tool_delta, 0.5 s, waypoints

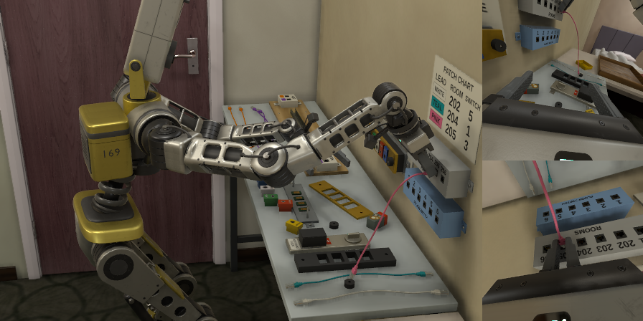R 431 653 1350, 53 85 7, -13 0 99, 13. L 242 783 1637, 44 15 -88, -89 0 -45, 110. Base. Camera 939, 0 42 91, 100 0 0

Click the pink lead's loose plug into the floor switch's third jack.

R500500499500501500513 L501501499500500500500 B500500500
